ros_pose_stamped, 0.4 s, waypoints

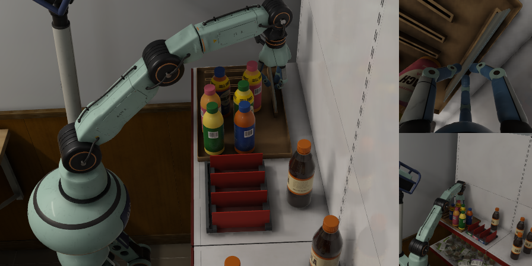R 589 170 54, 1 0 -100, 100 -1 1, 18, tips 0 -17 146, 14 8 146, -15 9 146. Base. Camera 393 -1190 1199, -3 71 -70, 100 -2 -6
pose: {position: {x: 0.5886, y: 0.1701, z: 0.0541}, orientation: {x: 0.710, y: 0.704, z: 0.003, w: 0.004}}
gripper: {position: 0.0177}
thumb: {thumb_x: 0.0000, thumb_y: -0.0172, thumb_z: 0.1460}
index: {index_x: 0.0143, index_y: 0.0081, index_z: 0.1464}
middle: {middle_x: -0.0145, middle_y: 0.0087, middle_z: 0.1460}
base: {forward: 0.0000, left: 0.0000, turn_left: 0.000}

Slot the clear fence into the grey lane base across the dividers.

pose: {position: {x: 0.5888, y: 0.1702, z: 0.0539}, orientation: {x: 0.710, y: 0.704, z: 0.003, w: 0.004}}
gripper: {position: 0.0049}
thumb: {thumb_x: 0.0000, thumb_y: -0.0105, thumb_z: 0.1460}
index: {index_x: 0.0075, index_y: 0.0047, index_z: 0.1465}
middle: {middle_x: -0.0094, middle_y: 0.0054, middle_z: 0.1461}
base: {forward: -0.0001, left: 0.0000, turn_left: 0.000}
